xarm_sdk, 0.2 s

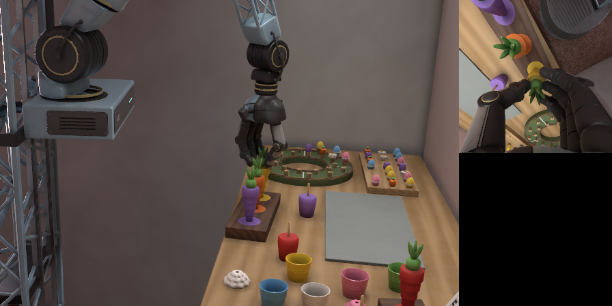R 535 84 144, 0 0 -100, -72 69 0, 21, tips 0 -21 175, 30 16 176, 0 23 178, -30 15 176. Base. Camera 416 -1494 636, 2 96 -29, 100 -1 3
arm.set_servo_cartesian([535.1, 83.7, 144.3, 179.8, 0.1, -133.6])
arm.set_gripper_position(115)
arm.move_thumb(0.0, -21.1, 175.0)
arm.move_index(30.3, 15.5, 176.1)
arm.move_middle(0.0, 22.8, 178.1)
arm.move_ring(-30.3, 15.1, 176.3)
base.move(0.0, 0.0, 0.0)

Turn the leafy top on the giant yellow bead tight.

arm.set_servo_cartesian([535.1, 85.2, 144.2, 179.8, 0.1, -162.1])
arm.set_gripper_position(33)
arm.move_thumb(0.0, -12.9, 172.4)
arm.move_index(30.3, 14.7, 176.1)
arm.move_middle(0.0, 12.7, 175.1)
arm.move_ring(-30.3, 14.3, 176.3)
